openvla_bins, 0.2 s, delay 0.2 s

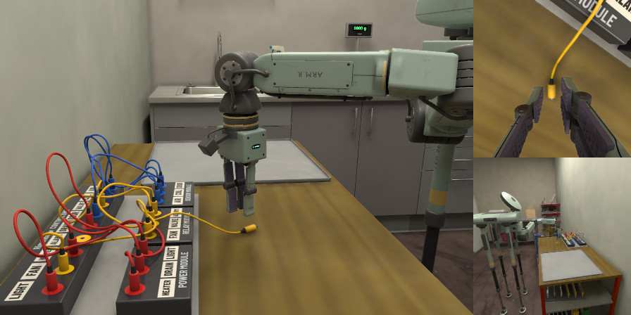R 12 87 786, 3 96 28, -60 -21 77, 23. Base. Camera 357, 0 -96 -27

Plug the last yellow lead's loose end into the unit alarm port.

128 128 128 128 128 128 48 128 128 128
